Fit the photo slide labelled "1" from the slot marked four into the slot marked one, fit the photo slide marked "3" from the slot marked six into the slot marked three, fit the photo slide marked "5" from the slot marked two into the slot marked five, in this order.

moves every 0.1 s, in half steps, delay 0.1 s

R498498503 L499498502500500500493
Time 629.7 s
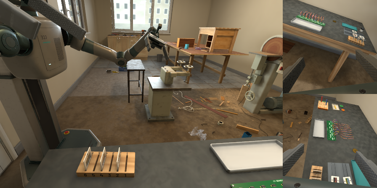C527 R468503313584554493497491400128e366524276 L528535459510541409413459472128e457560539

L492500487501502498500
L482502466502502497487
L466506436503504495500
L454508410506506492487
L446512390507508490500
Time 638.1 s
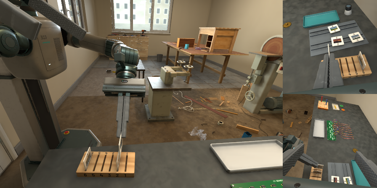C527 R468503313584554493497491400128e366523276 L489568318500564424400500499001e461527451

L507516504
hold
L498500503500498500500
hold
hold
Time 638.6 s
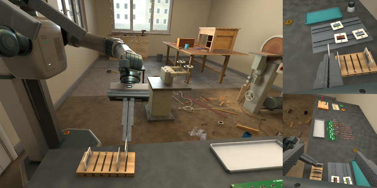C527 R468503313584554493497491400128e366523276 L492571319501564423400500499001e461525450

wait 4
L496496502
hold
hold
L496498502
L496500502
L496504502
L496508502
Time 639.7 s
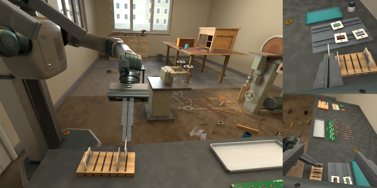C527 R468503313584554493497491400128e366523276 L492572319501564423400500498001e461525450

L496510502
L496512502
L496512502
L498512503
L498510503
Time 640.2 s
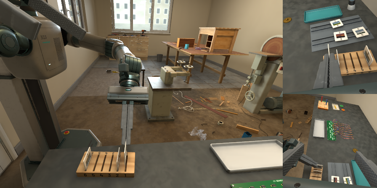C527 R468503313584554493497491400128e366523276 L491575319501564423400500498001e461527450

L498510503
L498510503
L498512503
L499512504
L499510504e493520493
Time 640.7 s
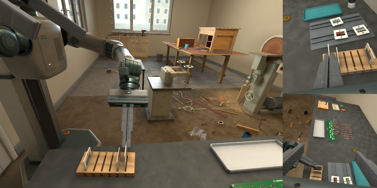C527 R468503313584554493497491400128e366523276 L491577319501564423400500498001e460529450

L499506504e494518491
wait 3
L498496503
hold
L499494502
hold
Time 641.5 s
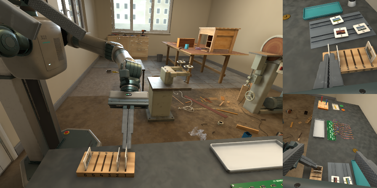C527 R468503313584554493497491400128e366523276 L492579319501564423400500498001e460531450

hold
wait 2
L496500502
L496502502
L496506502
L498508503501498498500
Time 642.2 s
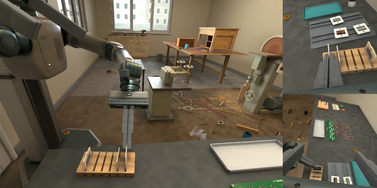C527 R468503313584554493497491400128e366523276 L492579319501564423400500498001e460531450

L499506504
hold
hold
hold
L499496504499500502500
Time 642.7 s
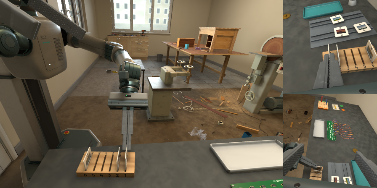C527 R468503313584554493497491400128e366523276 L492580319502564424400500498001e460531450

L498492503
L498490503
hold
hold
hold
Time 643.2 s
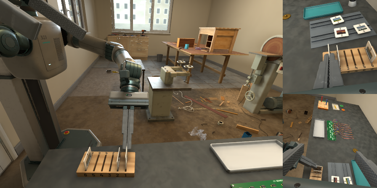C527 R468503313584554493497491400128e366523276 L492579319501564423400500498001e460531451

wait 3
L498500503500502500500e496496492
L498504503
L498508503
L496510502
L498510503
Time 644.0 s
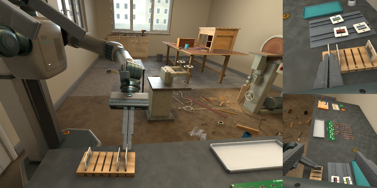C527 R468503313584554493497491400128e366523276 L492580319501564423400500499001e460531450

L499514504500498500500e493520493
R499498502 L501516506e492522494
L499496502500500500500e496500492
L497484501e499486494
L494482501
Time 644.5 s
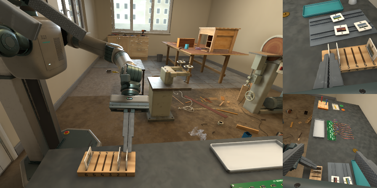C527 R468503313584554493497491400128e366523276 L492582319501564423400499498001e459533450

hold
hold
hold
L498490503503500499500
L498484503
L498484503
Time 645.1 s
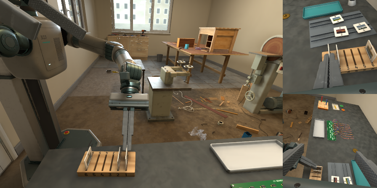C527 R468503313584554493497491400128e366523276 L492580319501564423400500498001e460531450

hold
hold
hold
hold
L498498503e494512494
L499500504500498500500e494518494
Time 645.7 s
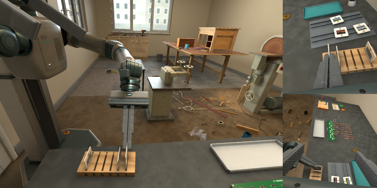C527 R468503313584554493497491400128e366523276 L492579319501565424400500498001e460529450

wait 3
L498498503
hold
hold
L498496503
L498494503498502499500
hold
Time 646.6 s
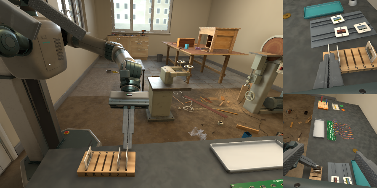C527 R468503313584554493497491400128e366523276 L492579319502565424400500498001e460531450

hold
hold
L497488501
L497480501
hold
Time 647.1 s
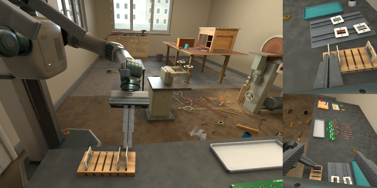C527 R468503313584554493497491400128e366523276 L492578319501564423400500498001e460531451

L498488503
L498494503
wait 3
R498496503 L498496503
Re500502500 Le498504492
Re501500498 L498494503e499506494
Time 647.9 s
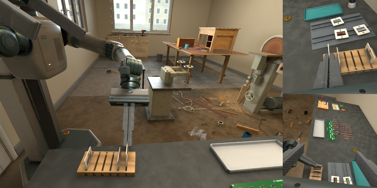C527 R468503313584554493497491400128e366523276 L492577319501564423400500499001e460530451

Re499502497 Le501510496
Re498500499 Le502514494
R496494502e498500499 Le501520496
Re498500499 Le500522493
Re500502500 Le500520493
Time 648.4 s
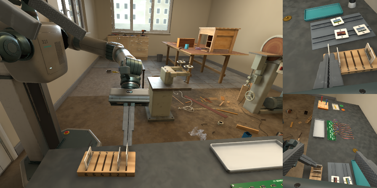C527 R468503313584555493497491400128e366523275 L492576319501564424400500498001e461532451

Re499504502 Le499520494
R499498502e499504502 Le500520493
Re498504503 Le498520492
Re498504503 L499498502e497522491
Re498506503 Le497520491
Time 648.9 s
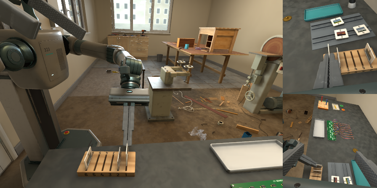C527 R468502313584555493497491400128e366522275 L492576319501564423400500498001e462536451

R498498503e498506503 Le496518492
L496498502
hold
hold
hold
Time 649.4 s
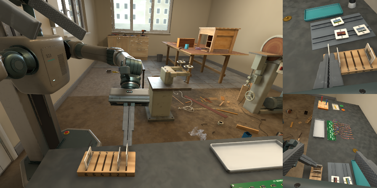C527 R468502313584554493497491400128e365522276 L492576319501564423400500499001e462538451

hold
L497504501
L496508499
L496510499
L497510501
hold
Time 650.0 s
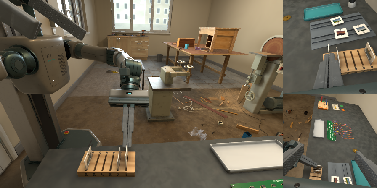C527 R468503313584554493497491400128e365523276 L492578319501564423400500499001e462539451

hold
hold
L496498502
hold
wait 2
L498500503
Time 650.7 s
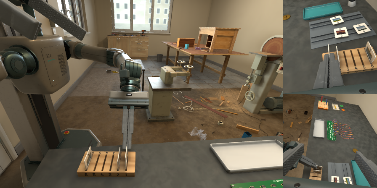C527 R468503313584554493497491400128e365523276 L492579319501564423400500499001e462540451

L498504503
L496508502
L496510502
L498512503
L498512503
L498512503
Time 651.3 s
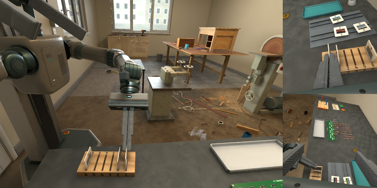C527 R468503313584554493497491400128e365523276 L492581319501564423400500499001e462541451

L499510502
hold
hold
hold
L496500502500500500510
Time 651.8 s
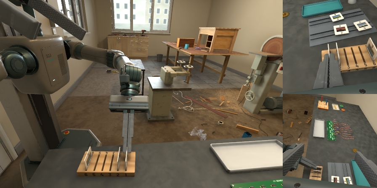C527 R468503313584554493497491400128e365523276 L492583319501564423400500499001e461542451

L496500502500500500509
hold
hold
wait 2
L499486509497500501500
L498476518493500500500
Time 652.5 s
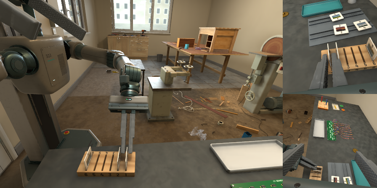C527 R468503313584554493497491400128e365523276 L492583319501564423400500499010e461542451

L500464529
L496458536
L487458537
L472462534
L448474523
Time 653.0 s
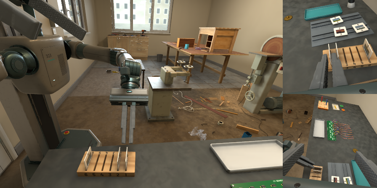C527 R468503313584554493497491400128e365523276 L491577324501562421400500498010e465539458

L427486512
L411494503
L405498502500500500500
L403498501
L408500501
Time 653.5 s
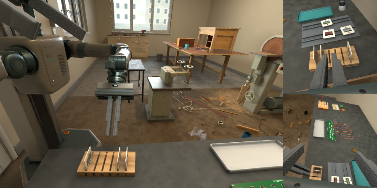C527 R468503313584554493497491400128e365523276 L478574326502562421400500498010e468533464

L427506495
L453510491
L475510491
hold
hold
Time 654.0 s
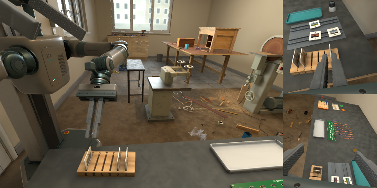C527 R468503313584554493497491400128e365523276 L464575325502562421400500498010e467530463

hold
L499510490
L501524477
L501534469
L500532471
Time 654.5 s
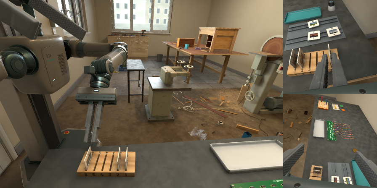C527 R468503313584554493497491400128e365523276 L464578322501562421400500498010e466532461

L499522480
L498512489
hold
hold
L497500501
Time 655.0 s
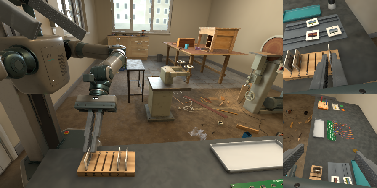C527 R468503313584554493497491400128e365523276 L465582318501562421400500498010e465536457

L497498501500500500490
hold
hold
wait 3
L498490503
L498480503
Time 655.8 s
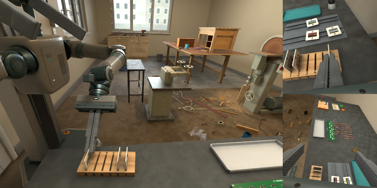C527 R468503313584554493497491400128e365523276 L464583318501562421400500498001e464536456

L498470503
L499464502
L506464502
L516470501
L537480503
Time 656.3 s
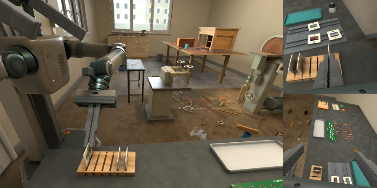C527 R468503313584554493497491400128e365523276 L465577318501562422400500498001e464533456

L555488503
L567496504
L567498504
L555504503
L538510504498500499500
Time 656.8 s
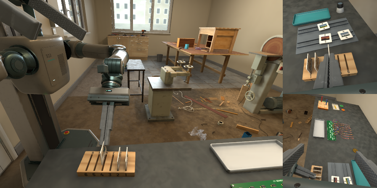C527 R468503313584554493497491400128e365523276 L477575318501562422400500499001e464535456

L519514503
L508514503
L502510501
hold
hold
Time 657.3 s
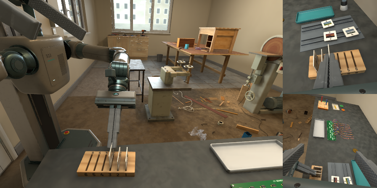C527 R468503313584554493497491400128e365523276 L481578319501562421400500499001e464539456

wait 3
L496500502
L496504502
L496508502
L498510503
L498512503
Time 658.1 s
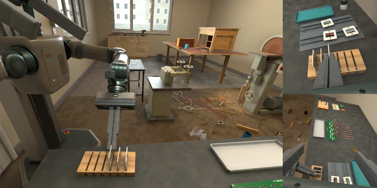C527 R468503313584554493497491400128e365523276 L481580318501561421400500499001e464539456

L498512503
L498512503
L498510503
hold
hold
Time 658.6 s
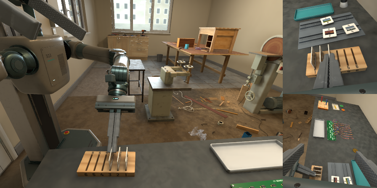C527 R468503313584554493497491400128e365523276 L481583319501562421400500499001e464541456

hold
L499498502500500500510
L499498502500500500509
hold
hold
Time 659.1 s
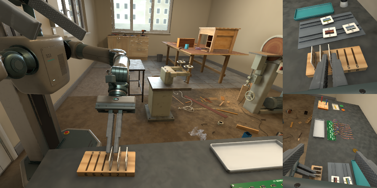C527 R468503313584554493497491400128e365523276 L481583319501562421400500499010e464541456

L496498502
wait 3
L498488511
L497478519
L497466529
L499460538
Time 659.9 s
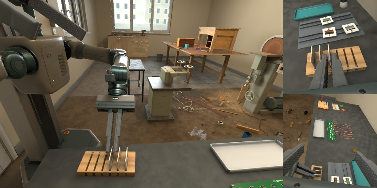C527 R468503313584554493497491400128e365523276 L481581320501561421400500498010e465540458

L504460537
L511466531
L523476520
L531488508
L524498499
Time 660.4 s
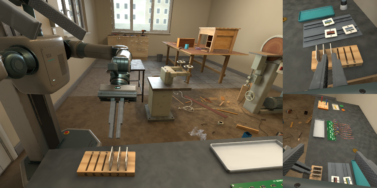C527 R468503313584554493497491400128e365523276 L482575326501562421400500499010e467536463

L513506494
L503506495
hold
hold
hold
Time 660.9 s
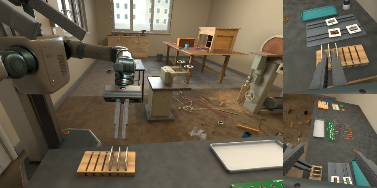C527 R468503313584554493497491400128e365523276 L486576325501562421400500499010e467538462

L498512489
L498524477
L499532468
L500530471
L499522480
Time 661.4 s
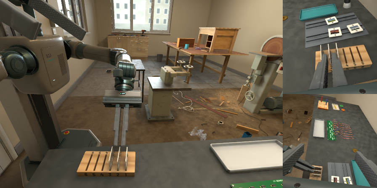C527 R468503313584554493497491400128e365523276 L486580321501562421400500499010e465540458

L499514490
L498506496
L498500499
hold
hold
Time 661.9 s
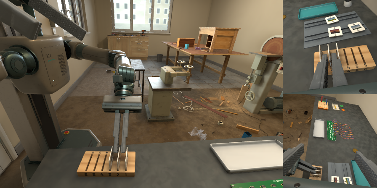C527 R468503313584554493497491400128e365523276 L486583319501562421400500499010e463543454

L499498502500500500490
hold
hold
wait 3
L498488503500498500500
L498476503
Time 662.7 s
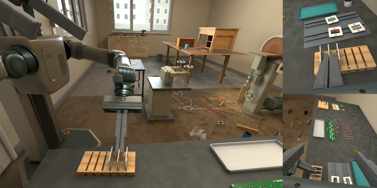C527 R468503313584554493497491400128e365523276 L486583319501562421400500499001e463543454

L498458503
L496442502
L496432502
L496428502
L489442502
